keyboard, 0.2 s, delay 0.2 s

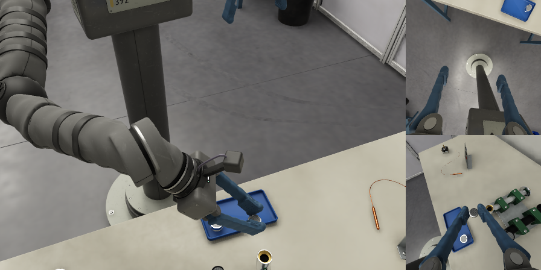R 88 562 336, 71 71 0, 0 0 -100, 22. L 116 387 761, 0 100 0, -89 0 -45, 124. Camera 698, 0 72 69, 100 0 0

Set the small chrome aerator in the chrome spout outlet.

R> a1 s6 x8
